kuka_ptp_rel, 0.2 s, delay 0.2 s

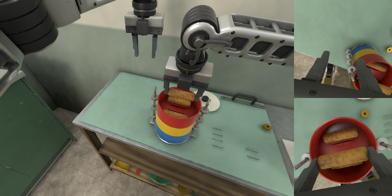R joints 91 34 -84 114 -98 98 -82, 420 -112 230, 19 -8 -98, -34 -94 1, 87. L joints 103 -1 -92 44 -79 98 35, 554 6 299, 0 0 -100, -17 -98 0, 50. Torso joints 464. Base. Head 0 46. Camera 121 0 518, 69 0 -72, 0 -100 0

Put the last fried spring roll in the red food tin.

R: PTP_REL {A1 -0.72, A2 0.06, A3 -0.53, A4 0.14, A5 -0.90, A6 -0.62, A7 0.12}
R: GRIP(85.0)
